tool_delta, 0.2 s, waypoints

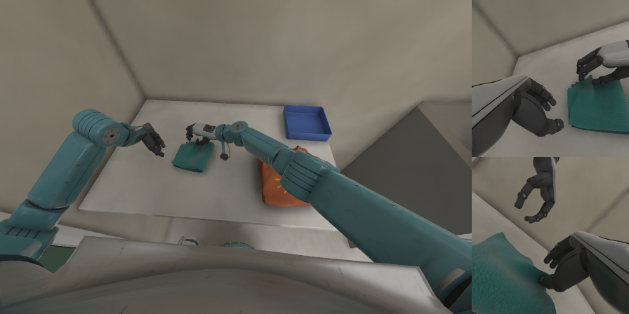R -174 511 427, -53 82 20, -77 -57 29, 24, tips 15 27 124, 21 66 126, 4 67 125. L -272 459 341, 30 95 -7, 34 -18 -92, 30, tips 15 -24 124, 21 -69 125, 4 -69 125. Base. Head 5 56. Camera 1402, 0 83 56, 100 0 0

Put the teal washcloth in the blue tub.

R498504495501500500509t500495500i500505500m500505500 L499500500500500499499t500500500i500501500m500501500 B500500500 E500500
